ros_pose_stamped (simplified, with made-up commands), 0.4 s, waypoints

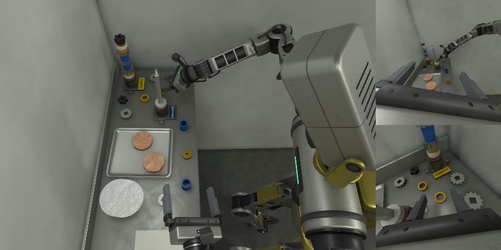R 532 -452 63, 76 -13 -64, -17 -99 0, 58. L 370 68 265, 25 -97 -7, -89 -20 -42, 110. Base. Camera 344 304 930, 6 -54 -84, -99 -11 0
right_pose: {position: {x: 0.5316, y: -0.4524, z: 0.0628}, orientation: {x: 0.901, y: -0.077, z: 0.426, w: 0.036}}
right_gripper: {position: 0.0583}
left_pose: {position: {x: 0.3700, y: 0.0680, z: 0.2646}, orientation: {x: 0.469, y: -0.561, z: 0.615, w: 0.293}}
left_gripper: {position: 0.1100}
base: {forward: 0.0000, left: 0.0000, turn_left: 0.000}

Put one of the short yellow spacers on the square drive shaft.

right_pose: {position: {x: 0.5477, y: -0.4541, z: 0.0191}, orientation: {x: 0.901, y: -0.077, z: 0.425, w: 0.037}}
left_pose: {position: {x: 0.3700, y: 0.0680, z: 0.2646}, orientation: {x: 0.469, y: -0.561, z: 0.615, w: 0.294}}
base: {forward: -0.0001, left: 0.0000, turn_left: 0.000}
